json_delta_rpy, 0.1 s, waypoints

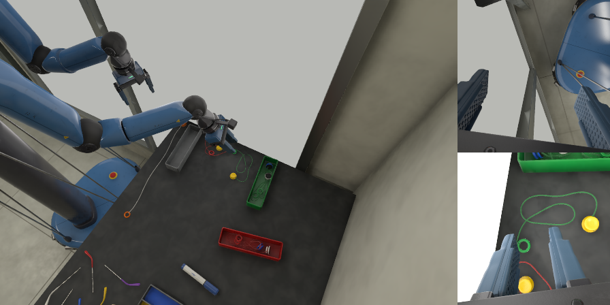R 603 -344 887, 42 -30 -86, -62 -78 -3, 34. L 383 -11 949, 5 -5 -100, -99 -9 -5, 94. Camera 340 -829 1750, 24 46 -86, 88 -47 -1

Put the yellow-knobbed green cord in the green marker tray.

{"right": {"position": {"x": -0.9, "y": 32.3, "z": -18.0}, "rotation": {"roll": -1.2, "pitch": 0.2, "yaw": 1.7}}, "left": {"position": {"x": 0.0, "y": 0.1, "z": 0.2}}}
